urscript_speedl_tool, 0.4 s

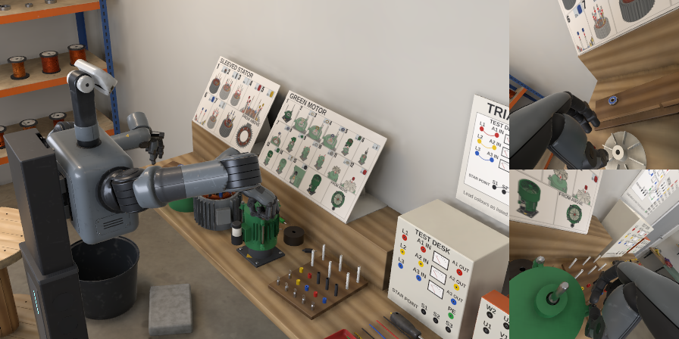R 32 1108 1699, 0 100 -1, 95 0 -33, 0, tips 17 33 107, 25 54 109, 6 44 73, -13 41 65. L -387 1174 2236, 0 100 -1, -21 -1 -98, 36, tips 17 -20 123, 26 -73 125, 6 -73 125, -13 -40 67. Base. Camera 1292, 0 48 88, 100 0 0

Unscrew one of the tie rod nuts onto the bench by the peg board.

speedl(in_tool([0.010, 0.003, 0.002, 0.00, 0.00, -1.86]), a=5) # right
rq_move(255) # right
set_thumb([0.001, 0.007, -0.003]) # right
set_index([-0.002, -0.008, -0.005]) # right
set_middle([0.000, 0.000, -0.006]) # right
set_ring([0.000, 0.000, -0.006]) # right
speedl(in_tool([-0.002, -0.001, 0.000, 0.00, 0.00, 0.00]), a=5) # left
rq_move(158) # left
set_thumb([0.000, 0.000, 0.000]) # left
set_index([0.000, 0.000, 0.000]) # left
set_middle([0.000, 0.000, 0.000]) # left
set_ring([0.000, 0.000, 0.000]) # left
set_base([0.000, 0.000, 0.000])
